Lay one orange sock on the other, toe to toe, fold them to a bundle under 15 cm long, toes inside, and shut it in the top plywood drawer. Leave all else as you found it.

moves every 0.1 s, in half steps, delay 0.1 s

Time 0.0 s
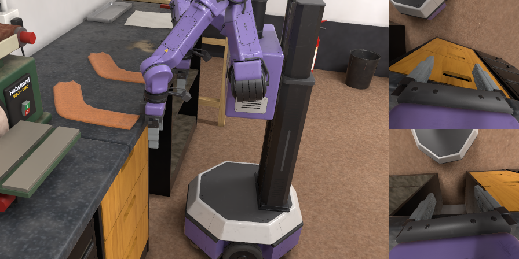C531 R496672598500600500493500400094e494603681 L478674516500600500493500400094e530568559

hold
R500494500 L500496500
R500482500e500484500 L500482500e500484500
R500464500e500466500 L500464500e500466500
R500448500e500448500 L500446500e503450501
R500438500e503442501 L500436500e505444502
R500436500e503442501 L500436500e505444502
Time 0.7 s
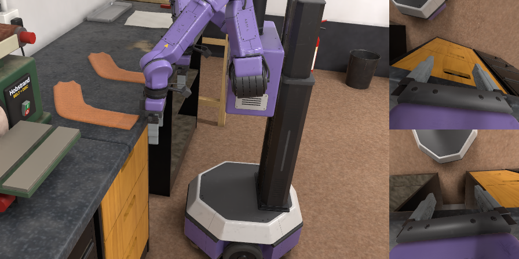C531 R496666598500600500493500400094e494596681 L478668516500600500493500400094e530562559

R500438500e503442501 L500440500e504444500
R500446500e500446500 L500446500e500446500
R500448500e500446500 L500448500e500446500
R500448500e500448500 L500448500e500446500
R500454500e497450499 L500452500e496448500
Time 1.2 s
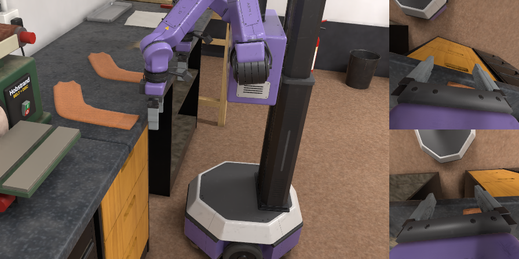C531 R496655598500600500493500400094e495587681 L478657516500600500493500400094e531553559

R500466500e496458500 L500466500e492454497
hold
hold
hold
hold
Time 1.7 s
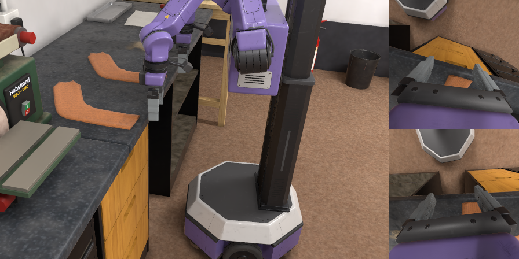C531 R496648598500600500493500400094e494579681 L477651516500600500493500400094e530545558

hold
R488484509504516505460 L493470483495502476460
R473470519508532510460 L486442469488506453460
R453456533511542513474 L476432473479506435464e421528501
R438452546511540513500 L473444496471506432500e423528489
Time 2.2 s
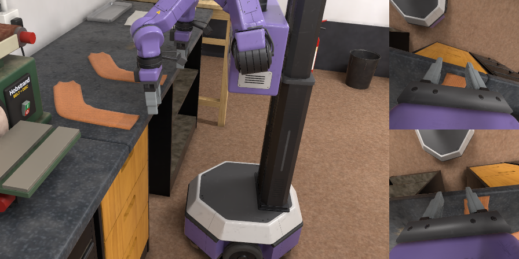C531 R492645601496600504480503402050e496576682 L476644513519598495491497400052e523547559

R430450553509534512500 L473464541466510445500e452520499
R428450558508526510500 L475478585463516465500e488510513
R429450560506522510500 L482484619467522487500e525496520
R430450562506520510500 L489484637475524503500e546484512
R431450561504522511500 L495480641487524511500e555476493
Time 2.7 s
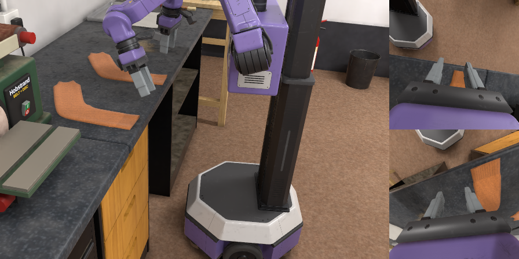C531 R479636611491599510462506408050e501572687 L471639526540587472479479405050e519550561

R430450562504522509500 L500474642497522514500e552472473
R433452565504522509500 L502462643508516516500e540470431
R432454567504522509500 L502450643520512518500e521472389
R433456569502522510500 L496434639533508524500e505478348
R435456570502522510500 L489424627542506531500e497492332
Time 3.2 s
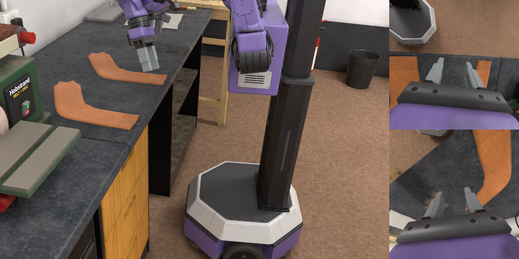C531 R465626625486598514448504415050e507568693 L471632555527591468469477408050e528544553

R438458572501520508500 L477424601549506543500e496510319
R438458573502518510500 L466432578551506553500e499528322
R442462572501518508500 L459440559547508561500e503538342
R446464564501516508500 L457450549541510561500e504540374
R461474548502512506500 L465462537529508547500e503532415
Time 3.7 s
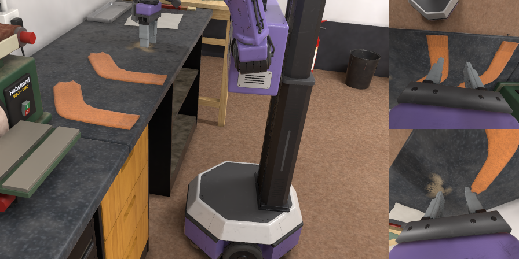C531 R451616640482597516435501424050e512567698 L465617574489599500468497405050e528547514

R476484531 L477476524518506529500e499522449
L490488513510502513500e499512475
L495496504e499506487
R498498501
hold
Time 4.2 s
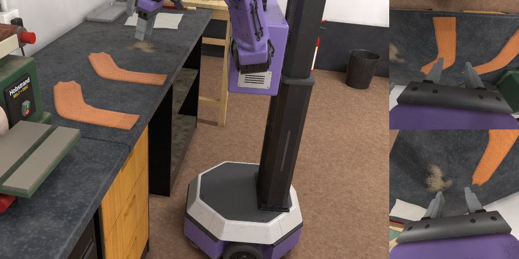C531 R448614644481597518433500426050e513567698 L462614577476597509466500406050e528550508

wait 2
B500500502
B500500506
B500500514
B500500522
B500500530
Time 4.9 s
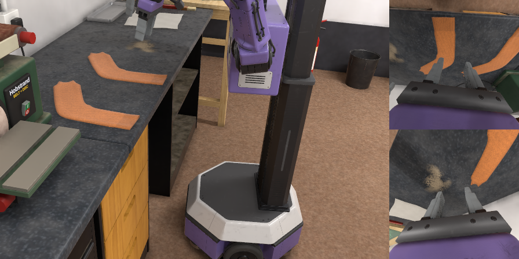C531 R447614642481597517434500425050e511567697 L462614576476597508467500405050e529550507

R499500498 L501500497 B500500537
R499500498 B500500544
B500500550
R501500497 B500500556
B500500562
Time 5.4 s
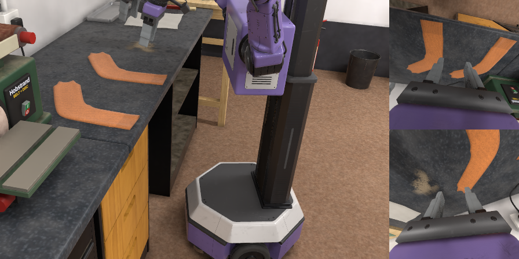C531 R442614622478597514447500415050e495567685 L467614559475597505483500402050e546550501

B500500568
B500500573
B500500577
L501500497 B500500580
R499500498 B500500583
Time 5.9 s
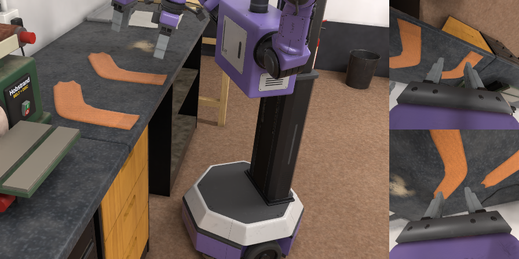C531 R440615593476597509468500405050e479567668 L479615537475597499505500400050e567550499

B500500585
B500500587
R502498499 B500500588
B500500589
B500500588
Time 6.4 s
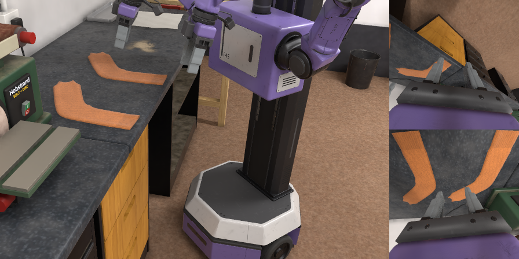C531 R450615550474597500501501400050e460567630 L505615510476597491538500408050e604551505

B500500587
B500500586
B500500584
B500500580
B500500576
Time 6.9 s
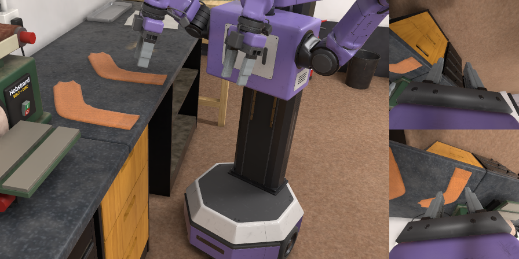C531 R468614519475597493529501404050e456566602 L533615496480597484562500422050e626551516

B500500572
B500500568
R498500501 B500500563
L498498501 B500500557
B500500550
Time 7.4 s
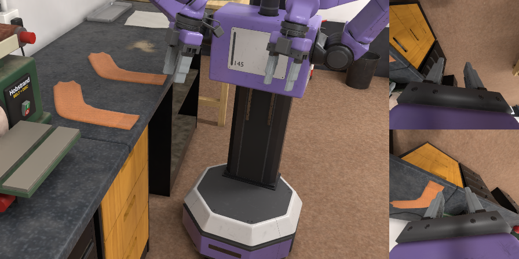C531 R494614494478597487554501416050e460567569 L563615490485597479581500442050e648551537

R499500503 B500500543
L498500501 B500500536
B500500529
R498500501 B500500522
L498500501 B500500515
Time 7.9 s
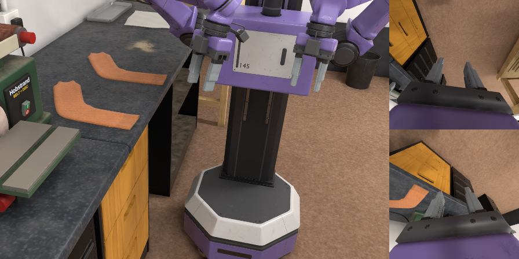C531 R508614486480597484564501423050e464567558 L576614490488597478588500453050e654550546

R496500501
B507500502
R498500501 B521500500
B537500500
L498506490500500500500 B549500500
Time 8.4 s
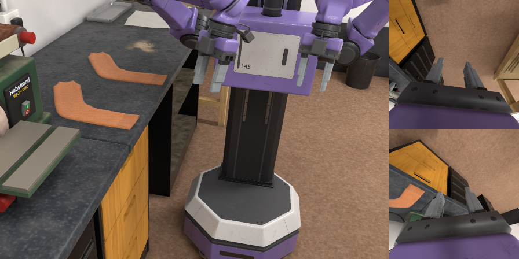C531 R511614482480596482566500425050e464567551 L579614488488597477590500455050e655550545

B555500500
B553500500
B544500500
B529500500
B513500499
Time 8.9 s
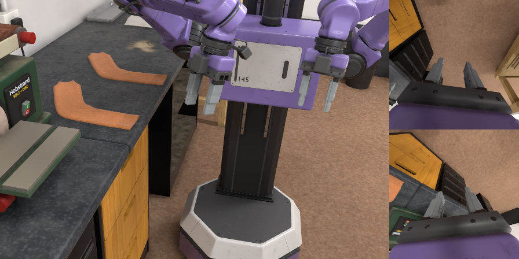C531 R506615455480597484566501425050e460567526 L574615462488597477590500456050e651550520

B502500494
B499500486
B499500475
R497502497 B500500465
L497502497 B500500456
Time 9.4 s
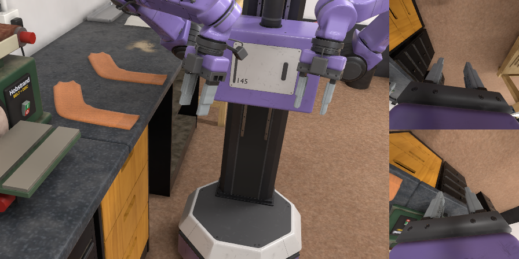C531 R500614456479597484563500422050e457567530 L568614459487596477587500451050e647550512

B500500448
R497498503 B500500440
L498498501 B500500433
B500500427
B500500422
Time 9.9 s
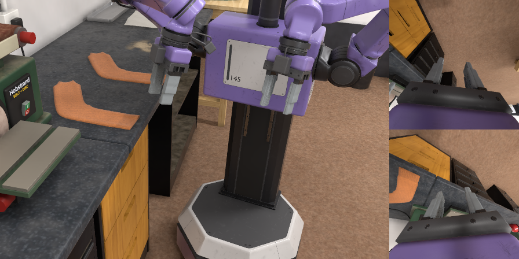C531 R478614471477597489545500411050e451567555 L545614460483597480575500434050e632550495

B500500418
R501500502498502501500 L499500503 B500500416
R501500502 B500500415
L498500501500502500500 B500500415
B500500415
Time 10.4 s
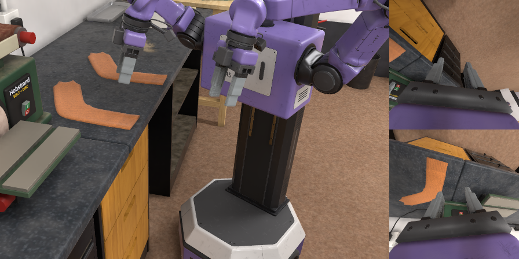C531 R453615501474596496516500401050e451567589 L514615470478597486553500415050e607550478

B500500418
L502498499500500500500 B500500421
B500500427
B500500432
B500500439
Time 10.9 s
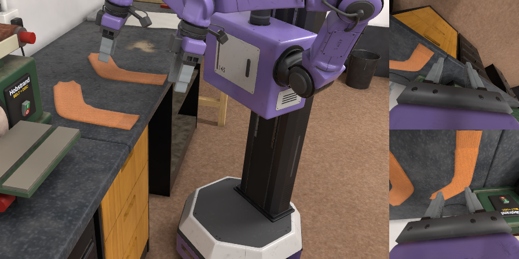C531 R439615535474596503488500401050e461567619 L489614488475597493526500403050e580550469

B500500446
L502500499 B500500456
R501500497 B500500465
B500500474
B500500484
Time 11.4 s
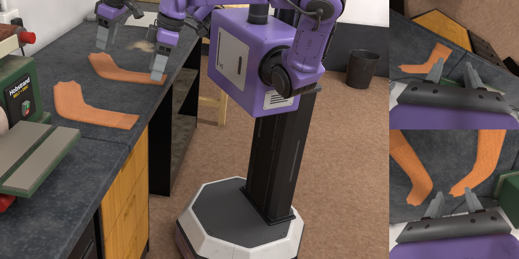C531 R435615555475596507472500404050e469567632 L477614501474597497511500401050e567550468

R500498496500498500500 L501500497500498500500 B500500493
hold
hold
R500500500
hold
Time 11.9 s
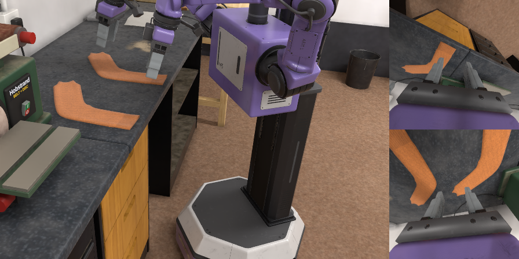C531 R435614558475596508470500405050e471567635 L475614503474597498508500400050e564550468

hold
hold
R467536502495526493500 L481536507499508492500e452518482
R434572506489552489500 L461572515499518486500e406536468
R402604508485574484500 L442604521498526479500e374546474
R390616509483582483500 L433616522499528477500e372546492
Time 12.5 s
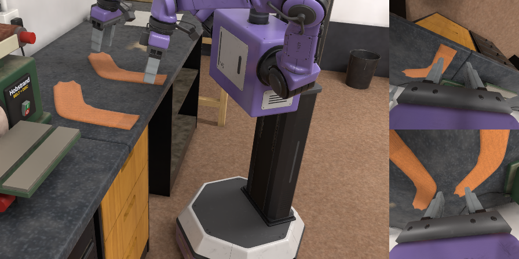C531 R427623559481598508450498414050e467572633 L471623505480598499501499400050e553554465

R392616510483584483500 L437616525500528478500
R397612510483584483500 L441612525498528479500
R396612508483584485500 L439612524498528479500
R397612506483578485500 L440610521498526479500
R426596503487556490500 L456596515499520486500
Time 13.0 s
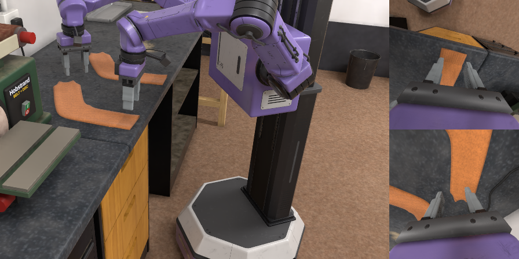C531 R405646560498600503410499457050e457588625 L458646510497600500481499402050e528564469

R460574503 L478574509
R489548500 L495550504
R500530500 L501532502
R500518500 L502520499
R500512500500500500500
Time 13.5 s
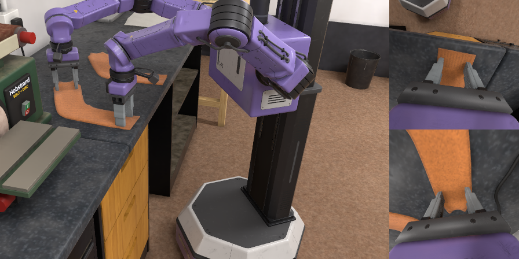C531 R400657561500600500405500469050e455594624 L455657511500600500476500403050e521569472

hold
hold
R498512501502500499490 L499510498499500498490
R498514501502500499490 L499510498499500498490
R498512501500500500490 L497510499499500498490
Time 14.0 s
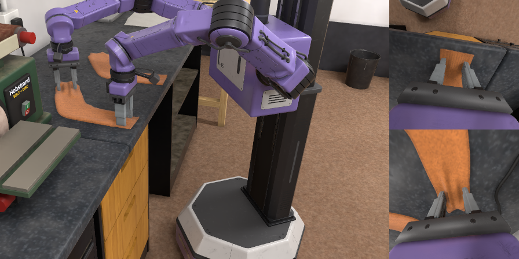C531 R400657561500600500405500469041e455594623 L455657511499600500476500403040e521569471

R498512501500500500490 L497510499500500500490
R498510501500500500490 L497508499500500500490
R497506499502500499490 L499504498500500500490
R497494499502500499490 L499490498499500498490
R497472499500500500490 L499470498499500498490
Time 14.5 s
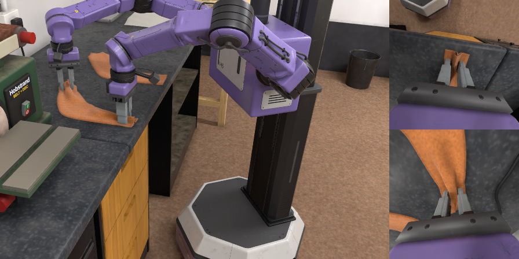C531 R400657561500600500405500470020e455594624 L455657511499600500476500403019e521569471

R498434501500500500490 L499432498500500500491
R501398502500500500494 L500398500500500500495e529470502
R503382501 L503384501500500500495e531468503
R502390499 L503392501
R499420498 L500422500
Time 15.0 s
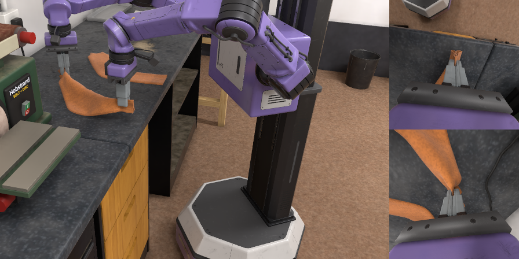C531 R400639561500600500405500470004e458586622 L455639511500600500476500403004e527563472

R500452500 L498452501
R500478500500500500490 L500478500500500500490
L500492500
hold
hold
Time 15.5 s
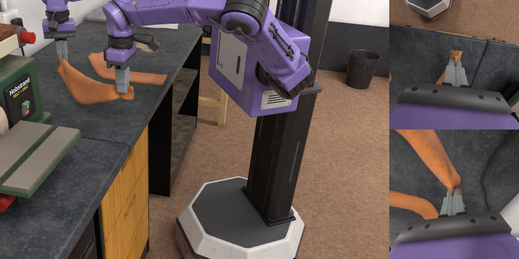C531 R400633561500600500405500470004e459584620 L455633511500600500476500403004e528562473

hold
hold
hold
hold
hold
